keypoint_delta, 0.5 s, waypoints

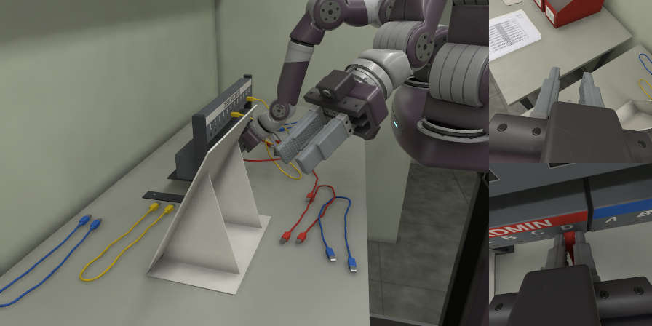R -48 474 1099, -67 71 19, 27 -1 96, 14. L 65 199 460, -70 53 -48, -56 1 83, 29. Base. Camera 563, 0 41 91, 100 1 0

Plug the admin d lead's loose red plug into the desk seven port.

R500500499495498486503498515 L499500500501500501501500501
